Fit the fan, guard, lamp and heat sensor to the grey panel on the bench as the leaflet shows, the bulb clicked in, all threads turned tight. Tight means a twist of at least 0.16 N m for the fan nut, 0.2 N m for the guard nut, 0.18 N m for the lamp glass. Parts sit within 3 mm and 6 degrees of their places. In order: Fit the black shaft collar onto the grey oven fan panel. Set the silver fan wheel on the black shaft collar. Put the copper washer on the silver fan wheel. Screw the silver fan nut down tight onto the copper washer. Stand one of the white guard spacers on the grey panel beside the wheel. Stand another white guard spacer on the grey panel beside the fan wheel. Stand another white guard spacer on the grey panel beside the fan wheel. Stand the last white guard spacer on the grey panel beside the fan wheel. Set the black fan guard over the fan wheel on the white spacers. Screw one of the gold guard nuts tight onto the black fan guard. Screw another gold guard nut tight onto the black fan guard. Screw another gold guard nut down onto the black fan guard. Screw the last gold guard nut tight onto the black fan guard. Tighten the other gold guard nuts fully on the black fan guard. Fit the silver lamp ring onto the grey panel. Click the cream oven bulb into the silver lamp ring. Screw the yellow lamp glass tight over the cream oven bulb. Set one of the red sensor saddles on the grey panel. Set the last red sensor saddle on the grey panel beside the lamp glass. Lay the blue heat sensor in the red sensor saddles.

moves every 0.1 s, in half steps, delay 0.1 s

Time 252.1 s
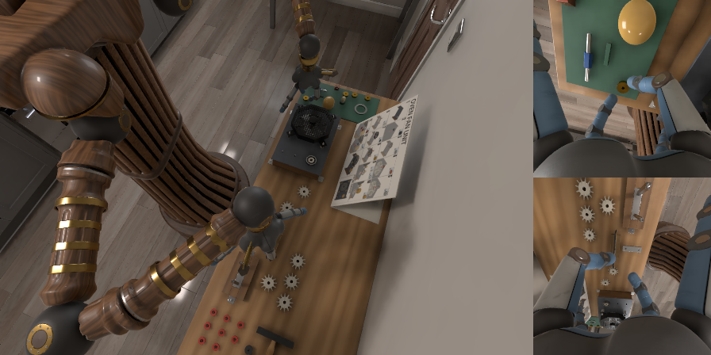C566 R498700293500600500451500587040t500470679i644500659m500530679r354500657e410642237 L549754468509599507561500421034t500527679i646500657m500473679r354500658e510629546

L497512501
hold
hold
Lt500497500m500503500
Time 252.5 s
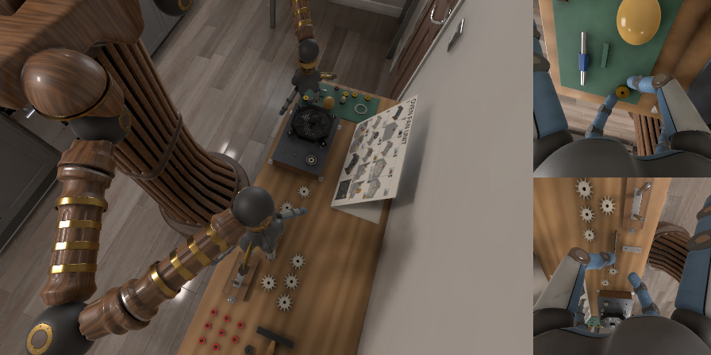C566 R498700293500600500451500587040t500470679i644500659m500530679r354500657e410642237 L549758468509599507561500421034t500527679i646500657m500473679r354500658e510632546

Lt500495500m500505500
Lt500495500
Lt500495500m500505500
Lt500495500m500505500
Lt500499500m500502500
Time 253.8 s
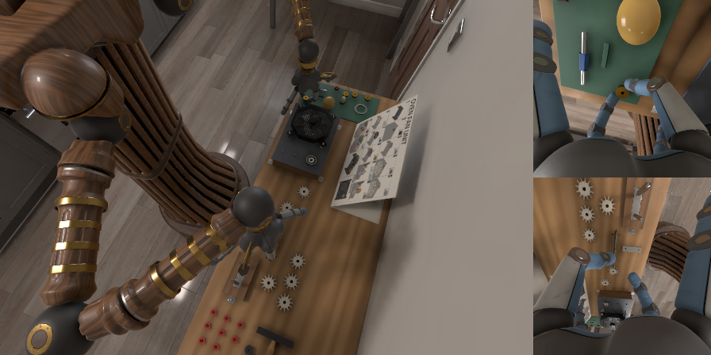C566 R498700293500600500451500587040t500470679i644500659m500530679r354500657e410642237 L549758468509599507561500421021t500520679i632500668m500479679r365500667e510632546

Lt500499499i502500499m500502499r497500498
Lt500501500i505500496m500499500r498500499
Lt500501500i504500497m500498500
Lt500502500m500497500
Lt500502500m500497500
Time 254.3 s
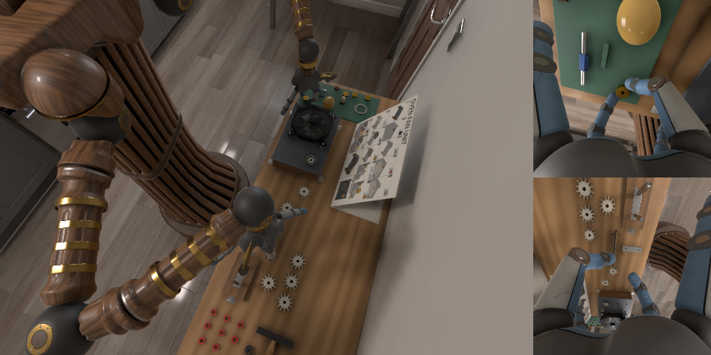C566 R498700293500600500451500587040t500470679i644500659m500530679r354500657e410642237 L549758468509599507561500421024t500521679i634500667m500478679r362500665e510632546

Lt500506500i502500498m500495500r498500499
Lt500505500i506500496m500496500r495500496
Li508500494m500498500r494500495
Lt500501500i507500494
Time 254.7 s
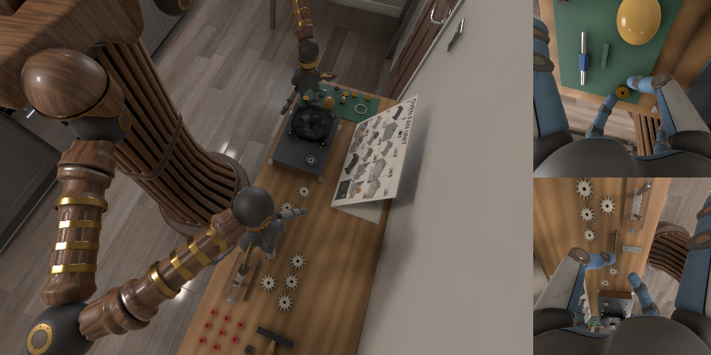C566 R498700293500600500451500587040t500470679i644500659m500530679r354500657e410642237 L549758468509599507561500421034t500527679i640500663m500473679r360500663e510632546

Li504500497r495500496
L496498499i505500496
L493498495t500496500i505500496m500504500
Lt500494500m500506500r498500498
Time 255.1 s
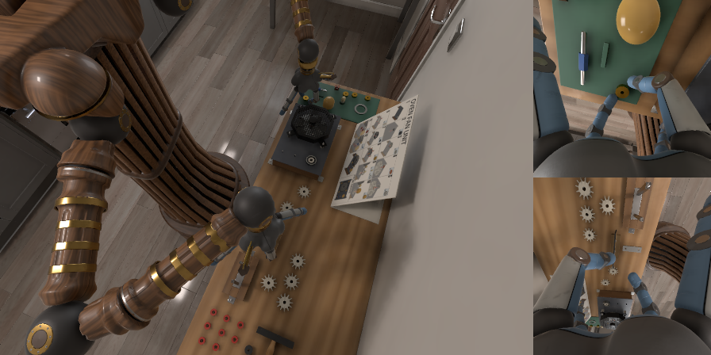C566 R498700293500600500451500587040t500470679i644500659m500530679r354500657e410642237 L548758468509599507561500421034t500527679i645500658m500473679r356500660e510632546

Lt500494500
Lt500494499m500506499
Lt500494499m500506499
Lt500498499m500504498
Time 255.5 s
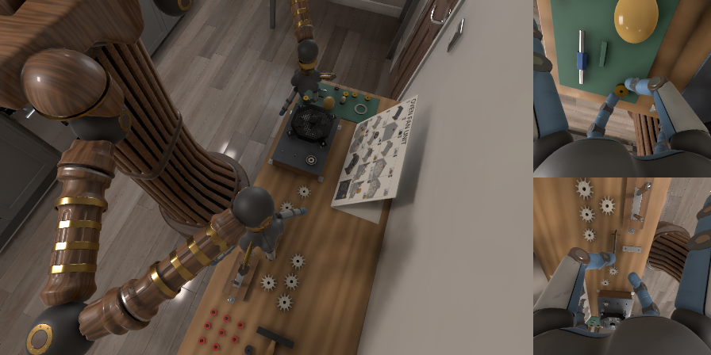C566 R498700293500600500451500587040t500470679i644500659m500530679r354500657e410642237 L548758468509599507561500421022t500520679i646500658m500478680r357500660e511632546

Lt500496497i496500503m500508496r500500499
L497500501i493500506r503500503
Lt500494497i492500506r505500504
Lt500494498i492500506r504500503
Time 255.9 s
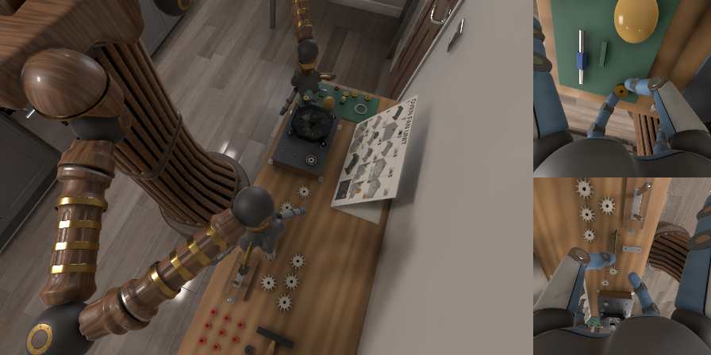C566 R498700293500600500451500587040t500470679i644500659m500530679r354500657e410642237 L548758468509599507561500421022t500520679i640500662m500479679r361500664e511632546

Li492500506
Li492500505r504500503
Li492500505r504500503
L497494501
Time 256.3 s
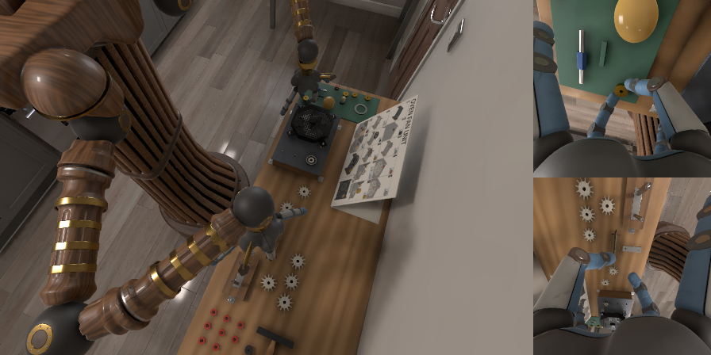C566 R498700293500600500451500587040t500470679i644500659m500530679r354500657e410642237 L548758468509599507561500421021t500520679i630500669m500479679r365500667e511632546

L497474501i496500502
L498450499
L495420492500502500500
L491402479
